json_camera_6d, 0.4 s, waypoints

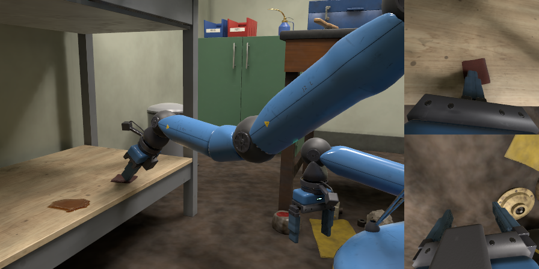R 289 265 918, -1 98 19, 93 -6 35, 94. L -226 122 1042, -57 68 47, 50 -17 85, 0. Camera 590, 1 -98 -19
{"right": {"position": [0.289, 0.265, 0.918], "rotation": [-0.357, -0.181, 0.916, 0.934, -0.061, 0.352], "gripper": 0.094}, "left": {"position": [-0.226, 0.122, 1.042], "rotation": [-0.655, -0.715, 0.244, 0.501, -0.168, 0.849], "gripper": 0.000}}

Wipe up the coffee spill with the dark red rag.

{"right": {"position": [0.289, 0.265, 0.918], "rotation": [-0.357, -0.181, 0.916, 0.934, -0.062, 0.352], "gripper": 0.094}, "left": {"position": [-0.225, 0.106, 1.037], "rotation": [-0.659, -0.711, 0.246, 0.499, -0.168, 0.850], "gripper": 0.017}}
